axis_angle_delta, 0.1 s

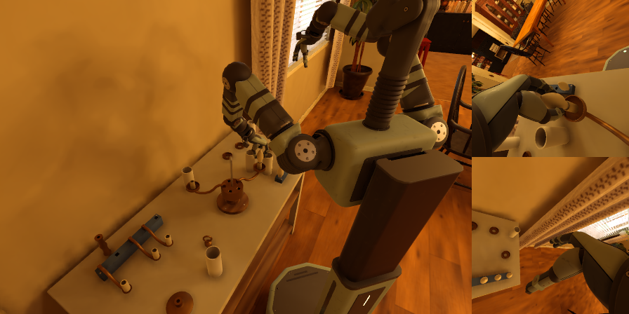R 554 -13 1331, 0 0 -100, 100 0 0, 81, tips 13 -11 103, 20 89 104, 5 90 105, -9 34 55. L 429 197 965, -2 0 -100, -6 100 0, 24, tips 12 -21 104, 20 -58 105, 5 -56 105, -9 -36 47. Base. Camera -432 515 1642, 78 -18 -60, -25 -97 -2

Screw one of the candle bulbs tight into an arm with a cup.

right position: 0.0 0.0 0.0; rotation: -0.74 0.66 0.11 0.1; thumb: 0.0 0.0 0.0; index: 0.0 0.0 0.0; middle: 0.0 0.0 0.0; ring: 0.0 0.0 0.1
left position: 0.0 -0.1 -0.2; rotation: 0.01 0.01 -1.00 28.5; gripper: 0.9; thumb: 0.1 -1.9 -0.5; index: -0.1 1.1 -0.3; middle: 0.0 0.8 -0.2; ring: 0.0 0.0 0.0
base: 0.0 0.0 0.0
